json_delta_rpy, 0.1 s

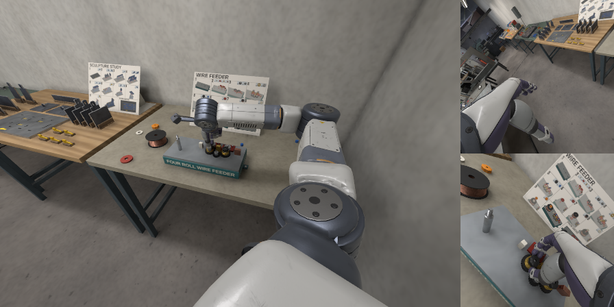R 497 -476 87, 1 0 -100, 58 -81 1, 27, tips 14 25 124, 24 67 125, 7 67 126, -11 43 56, -22 42 51. L 515 367 574, 0 0 -100, -100 0 0, 96, tips 15 12 123, 21 -106 124, 4 -106 125, -13 -107 122, -28 -104 102. Base. Head -55 40. Camera 99 -69 505, 45 -63 -64, -81 -58 0

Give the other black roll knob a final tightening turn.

{"right": {"position": {"x": -0.6, "y": -1.5, "z": 1.2}, "grip": 0.29}}
